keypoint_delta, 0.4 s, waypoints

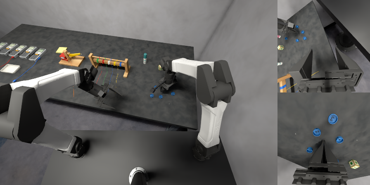R 157 655 413, 9 99 10, -57 -3 82, 0. L -116 532 270, 65 76 -9, -45 28 -85, 75. Camera 691, 0 85 52, 100 0 0

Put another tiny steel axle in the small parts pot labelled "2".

R493502473515493541515493529 L500500500
